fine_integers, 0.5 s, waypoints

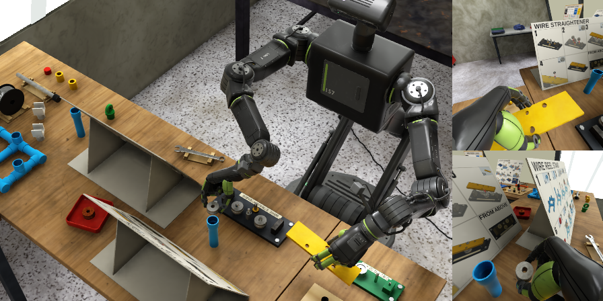R 671 -70 84, 54 12 -84, 20 -98 -1, 19, tips 15 23 124, 15 69 125, 6 45 64, -10 42 57, -22 41 52. L 635 275 132, 0 -54 -84, -100 0 0, 51, tips 15 -15 124, 24 -80 126, 6 -81 126, -10 -43 56, -22 -41 51. Base. Camera 1489 669 1497, -52 -44 -73, -63 78 -2
67086,-6977,8427,-29351,-2979,-8750,1877,1507,2304,12392,1482,6864,12509,642,4498,6354,-1020,4162,5690,-2164,4116,5163,63535,27515,13158,18996,-18966,5530,5103,1483,-1472,12447,2374,-8045,12552,584,-8104,12555,-1027,-4260,5568,-2193,-4134,5081,0,0,0

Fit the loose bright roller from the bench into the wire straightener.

58732,-1412,9079,-29258,-2956,-8919,333,1718,3701,12103,1689,5440,12198,643,4518,6292,-1030,4293,5548,-2152,4191,5090,63526,27512,13237,19000,-18968,5531,3630,1801,-4680,11640,2286,-6392,12252,607,-6495,12194,-1040,-4285,5525,-2136,-4087,5178,-9,-5,-1
